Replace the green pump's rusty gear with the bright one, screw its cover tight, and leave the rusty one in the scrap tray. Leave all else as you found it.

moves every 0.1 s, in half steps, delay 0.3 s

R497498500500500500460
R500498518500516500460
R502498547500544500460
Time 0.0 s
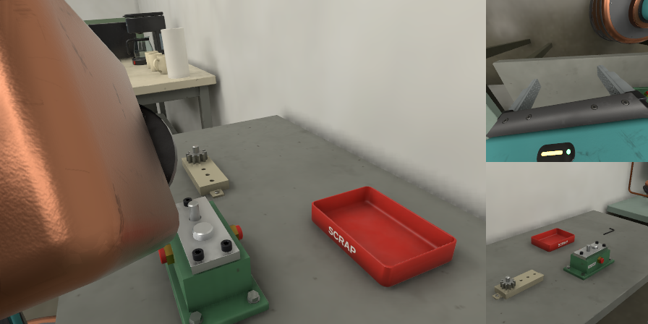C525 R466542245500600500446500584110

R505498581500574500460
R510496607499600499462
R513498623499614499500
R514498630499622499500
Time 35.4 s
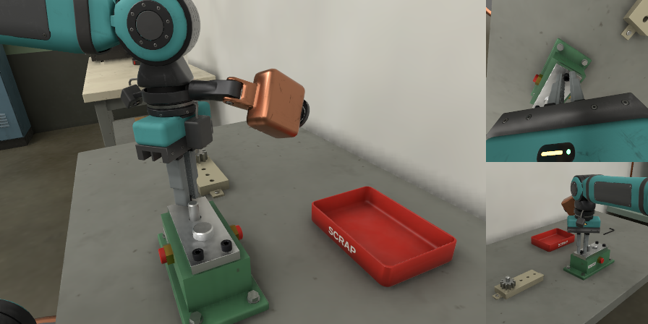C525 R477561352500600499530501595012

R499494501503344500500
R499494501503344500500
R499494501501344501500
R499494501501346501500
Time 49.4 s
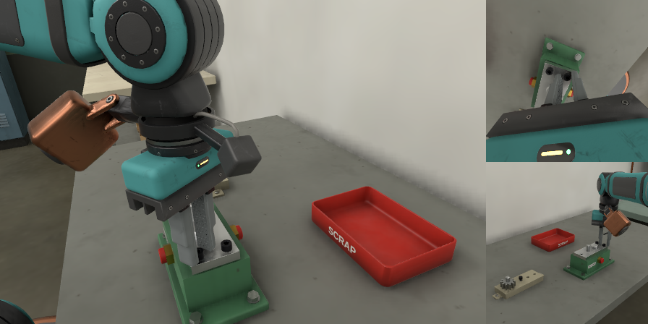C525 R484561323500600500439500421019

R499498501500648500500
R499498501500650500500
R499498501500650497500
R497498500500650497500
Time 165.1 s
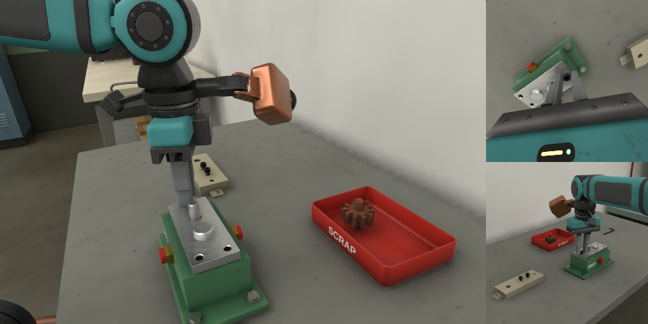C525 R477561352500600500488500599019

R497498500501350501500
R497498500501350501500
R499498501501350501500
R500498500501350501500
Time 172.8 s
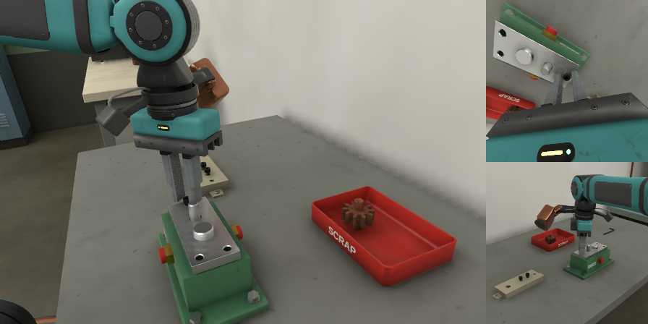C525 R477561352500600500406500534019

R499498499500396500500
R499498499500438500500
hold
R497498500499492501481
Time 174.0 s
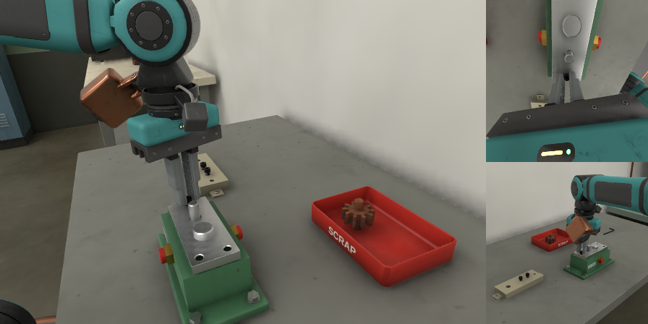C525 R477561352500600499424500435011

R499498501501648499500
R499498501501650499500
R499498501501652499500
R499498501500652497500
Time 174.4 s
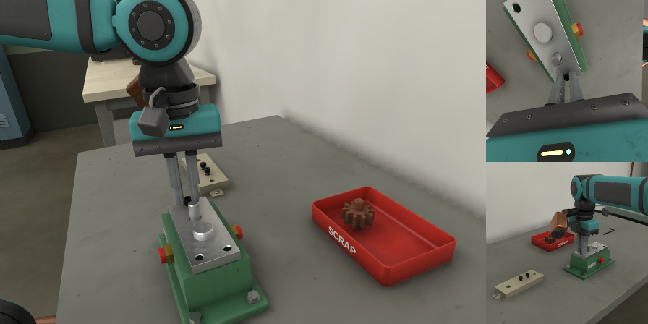C525 R477561352499600499400499491011

R499498501500652497500
R499498501500650497500
R499498501499650499500
R499498501499650499500
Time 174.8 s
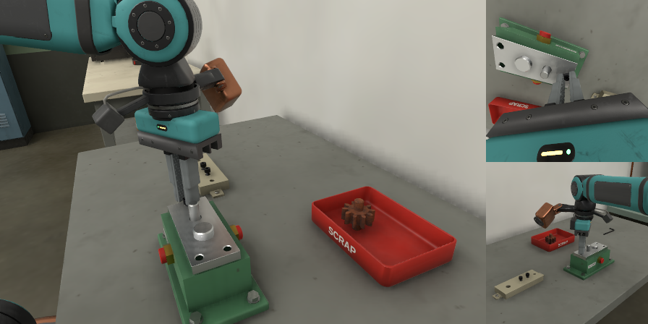C525 R477561352499600500425499566011

R499498501499652499500
R499498501499652499500
R499498501499652499500
R499498501499650499500
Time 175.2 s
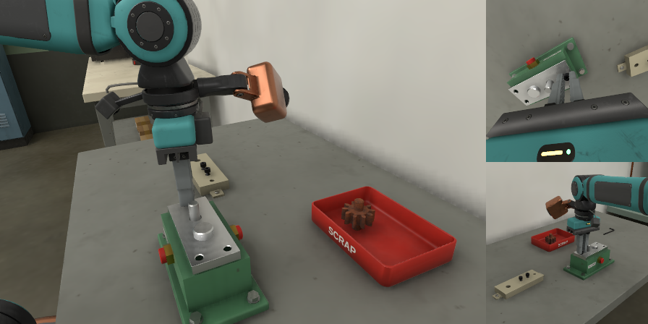C525 R477561352499600500495500600011

R499498501500650500500
R499498501500650500500
R499498501500652500500
R499498501500652500500
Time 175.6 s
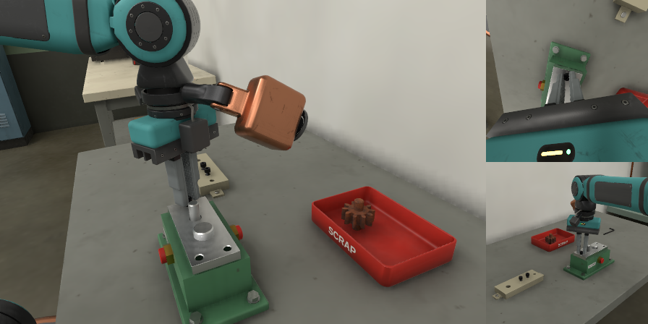C525 R477561352500600500569500573011

R499498501500652500500
R499498501500650500500
R499498501500650500500
R499498501500650500500
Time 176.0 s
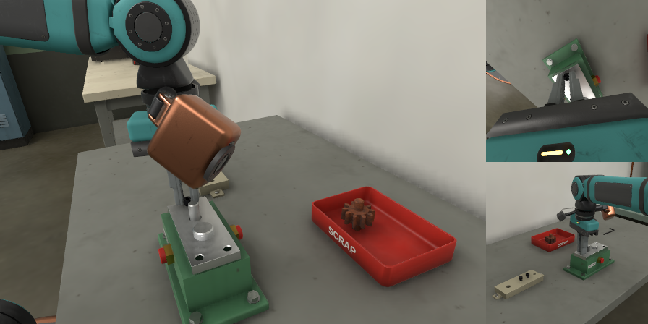C525 R477561352500600500600500501011

R499498501500652500500
R499498501500644500500
R499498501500606500500
R499498501501562501500
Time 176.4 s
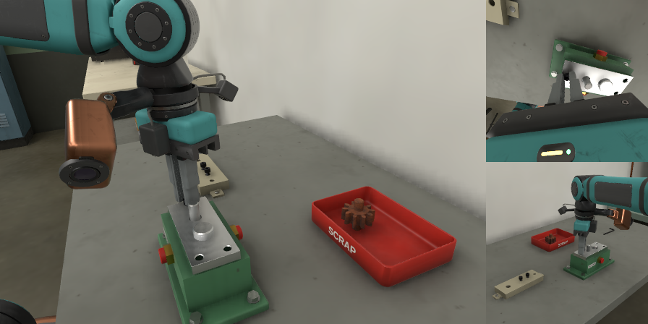C525 R477561352500600500570499429011

R499498501503528500500
hold
hold
hold
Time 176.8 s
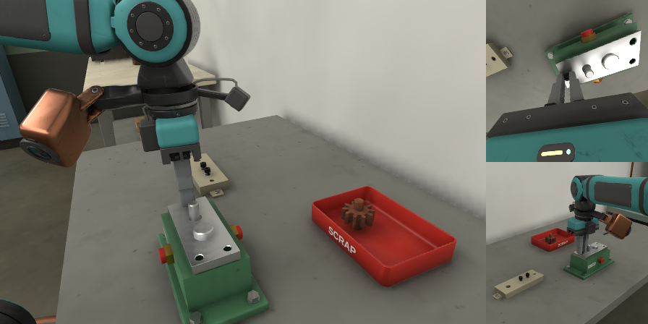C525 R477561352500600499523499403011

R499498501500500500510
R499498501500500500508
hold
hold
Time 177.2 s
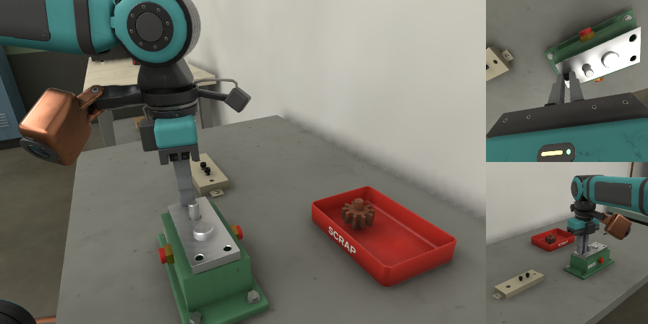C525 R477561352500600500520500402011

R499498499500494500500
R499498499500456500500
R499498499500412500500
R497498500501376499500
R497498500501360499500
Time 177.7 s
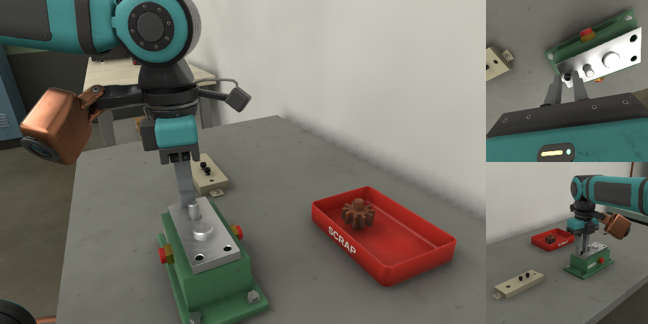C525 R477561352500600500521500402021

R497498500500354500500
R497498500499352499500
R499498499499350499500
R497498500501350499500
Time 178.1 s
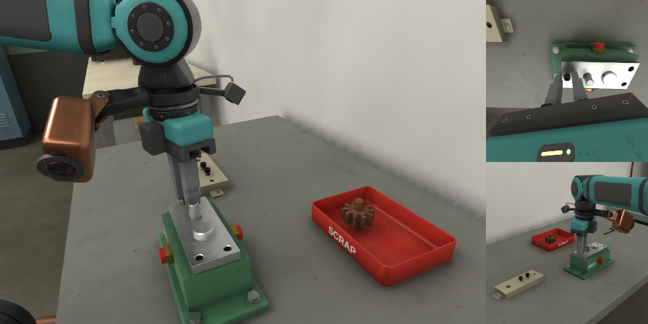C525 R477561352500600500568500427019

R497498500501350499500
R497498500501350499500
R499498499500350497500
R499498499500350497500
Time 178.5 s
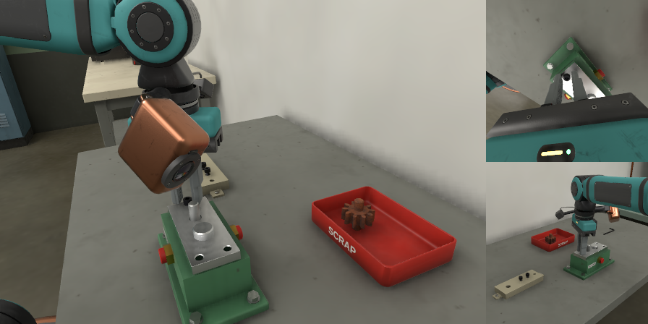C525 R477561352500600500600500498019

R499498499500352500500
R497498500500352500500
R497498500500350500500
R497498500501350499500
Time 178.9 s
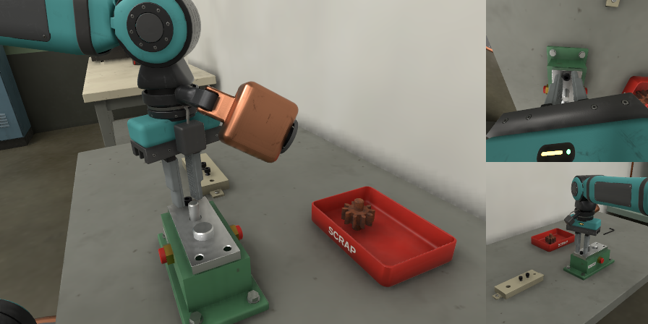C525 R477561352500600500571500571019

R497498500501350499500
R499498499501350499500
R499498499500350500500
R499496499501350501500
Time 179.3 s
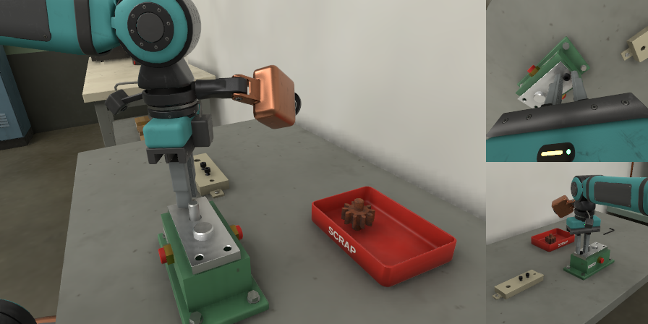C525 R477561352500600500498500600019

R499496501501350501500
R499498501501352501500
R497498500500352500500
R499498499500352500500
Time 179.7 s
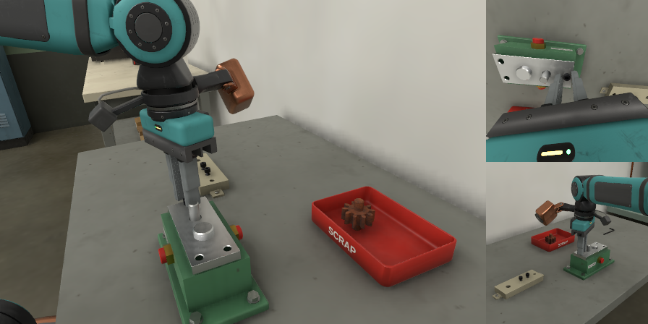C525 R477561352500600500426500568019

R499498499500350500500
R499498499500358500500
R497498500499394501500
R497498500499438501500
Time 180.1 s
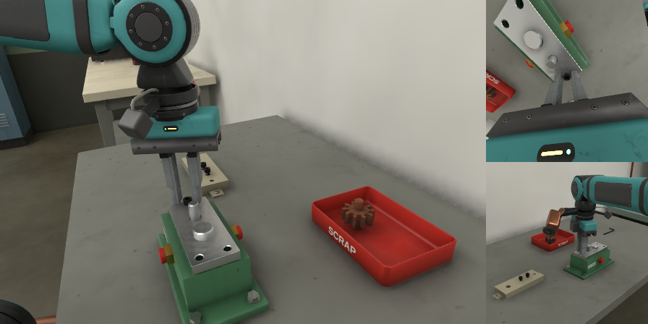C525 R477561352500600500400500494019

hold
R500498500500492500481
hold
hold
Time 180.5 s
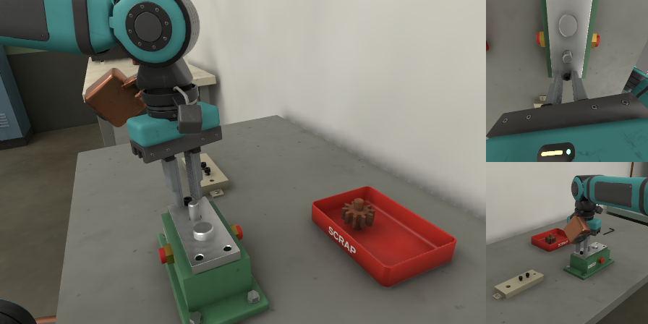C525 R477561352500600500423500437019

hold
R499498499500508500500
R499498499500544500500
R497498500500588500500
R499498501500624500500
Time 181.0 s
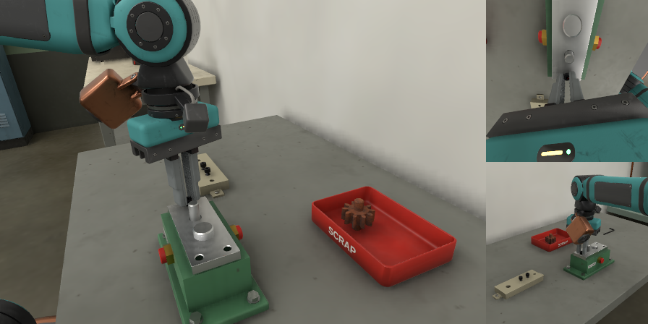C525 R477561352500600500425500434011

R499498501500640500500
R499498501501646499500
R497498500501648499500
R497498500500650497500
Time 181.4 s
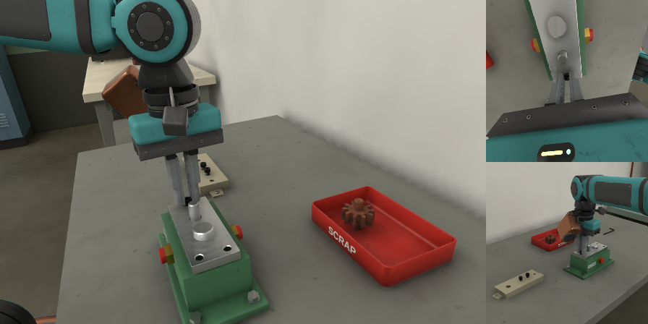C525 R477561352499600499407499464011

R497498500500650497500
R497498500499650499500
R497498500499650499500
R499498501499650499500
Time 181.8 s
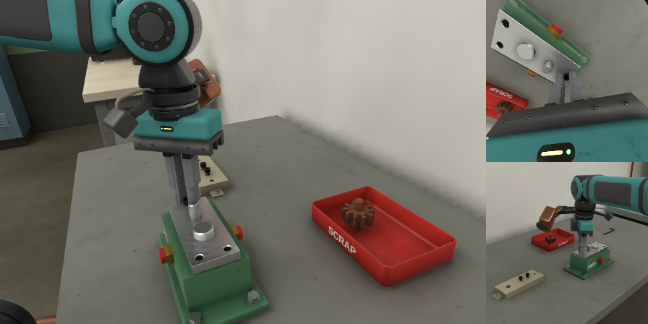C525 R477561352499600500409499541011

R499498501499650499500
R499498501499648499500
R499498501500648500500
R499498501500648500500
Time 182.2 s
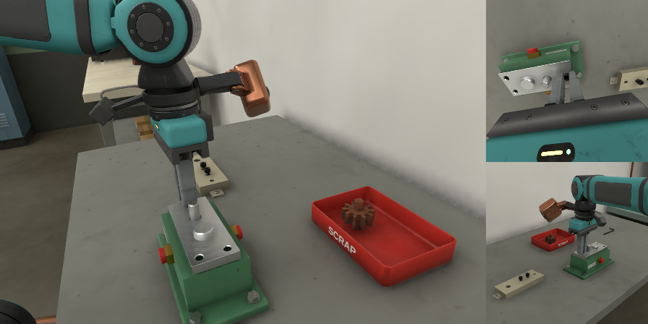C525 R477561352499600500467500594011

R499498501500650500500
R499498501499650499500
R499498501500650500500
R499498501500650500500
